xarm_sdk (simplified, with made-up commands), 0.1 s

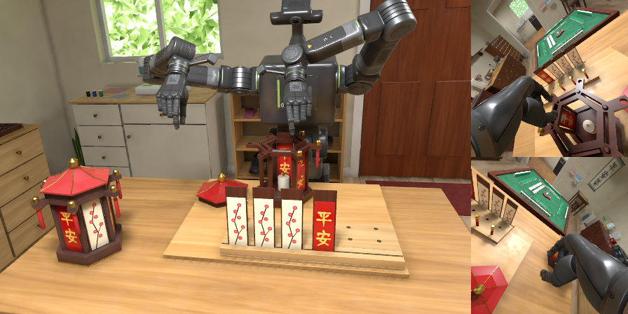R 510 -314 289, 6 0 -100, 100 1 6, 19, tips 15 23 124, 15 71 126, 7 43 74, -10 40 66, -22 39 60. L 445 4 250, 12 2 -99, -99 -11 -12, 10, tips 15 -29 124, 15 -65 126, 6 -43 71, -10 -41 63, -21 -39 58. Base. Camera 1505 74 589, -91 -21 -37, -20 98 -6
right.set_servo_cartesian([509.9, -313.8, 289.0, 176.4, 0.2, 90.3])
right.set_gripper_position(167)
right.move_thumb(14.8, 23.4, 124.2)
right.move_index(15.0, 71.2, 125.9)
right.move_middle(6.5, 43.4, 74.3)
right.move_ring(-9.7, 40.2, 65.7)
right.move_little(-21.6, 39.0, 59.6)
left.set_servo_cartesian([445.0, 3.9, 250.2, -173.0, 0.2, -83.5])
left.set_gripper_position(91)
left.move_thumb(14.7, -28.8, 124.3)
left.move_index(15.3, -65.2, 126.0)
left.move_middle(6.3, -43.0, 71.3)
left.move_ring(-10.0, -40.8, 63.4)
left.move_little(-21.2, -38.8, 57.7)
base.move(0.0, 0.0, 0.0)

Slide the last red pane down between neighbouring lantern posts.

right.set_servo_cartesian([509.9, -314.0, 288.9, 176.4, 0.1, 90.3])
right.set_gripper_position(164)
right.move_thumb(15.0, 23.4, 124.2)
right.move_index(14.4, 70.0, 125.6)
right.move_middle(6.5, 43.4, 74.4)
right.move_ring(-9.7, 40.4, 65.7)
right.move_little(-21.4, 39.0, 59.6)
left.set_servo_cartesian([498.1, 21.9, 248.0, -172.9, -0.2, -83.0])
left.move_thumb(14.7, -29.0, 124.3)
left.move_index(15.4, -64.4, 125.9)
left.move_middle(6.3, -43.1, 72.5)
left.move_ring(-10.0, -40.8, 65.4)
left.move_little(-21.3, -38.8, 59.2)
base.move(-0.1, 0.1, 0.0)
